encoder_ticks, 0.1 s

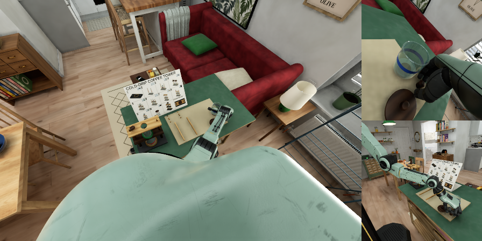R joints 68 32 44 -6 -40 11, 345 -638 29, 0 0 -100, 26 -97 0, 32, tips 19 30 148, 30 81 150, 8 82 150, -13 48 79. Torso joints 839. Camera 84 -41 953, 40 -30 -86, -60 -80 0
2820,2408,2554,1976,1598,2169,32,19,30,148,30,81,150,8,82,150,-13,48,79,839

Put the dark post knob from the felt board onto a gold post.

2821,2408,2554,1976,1598,2169,24,19,35,148,30,77,150,8,77,150,-13,48,80,839
